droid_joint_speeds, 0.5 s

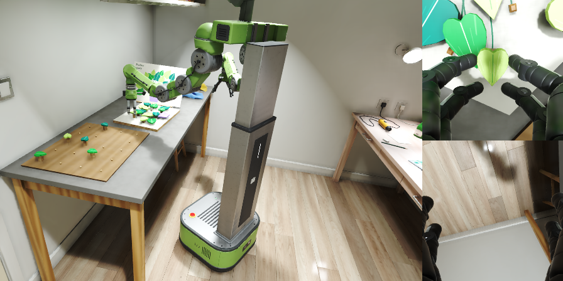R joints 35 -19 82 53 112 157 63, 410 -430 135, 0 1 -100, 97 24 0, 126, tips 18 -74 147, 18 74 147, -18 74 147, -18 -74 147. L joints 3 37 11 58 131 133 92, 638 225 64, 0 0 -100, -81 58 0, 33, tips 18 24 147, 18 -25 147, -18 -19 145, -18 19 145. Torso joints 701. Base. Camera -708 1168 714, 53 -72 -45, -77 -63 10

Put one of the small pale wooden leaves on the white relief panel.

[0.00, 0.00, 0.00, 0.00, 0.00, 0.00, 0.00, 0.00, 0.000, 0.000, 0.000, 0.000, 0.000, 0.000, 0.000, 0.000, 0.000, 0.000, 0.000, 0.000, 0.00, 0.00, 0.04, 0.01, -0.05, 0.08, -0.06, 0.68, 0.000, 0.005, 0.001, 0.000, -0.006, 0.000, 0.000, -0.013, 0.002, 0.000, 0.011, 0.002, 0.000, 0.000, 0.000, 0.000]
